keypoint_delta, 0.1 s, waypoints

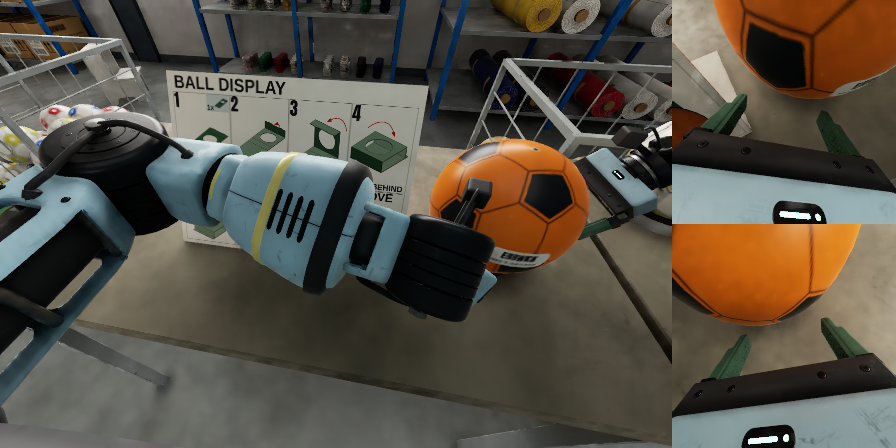R 388 337 337, -67 74 4, -10 -15 98, 98. L 169 333 235, 41 73 55, 68 16 -71, 98. Base. Camera 1203, 0 73 68, 100 0 0

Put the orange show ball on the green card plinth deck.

R495512498499499500501499501 L510510505500500501500500501 B500500500
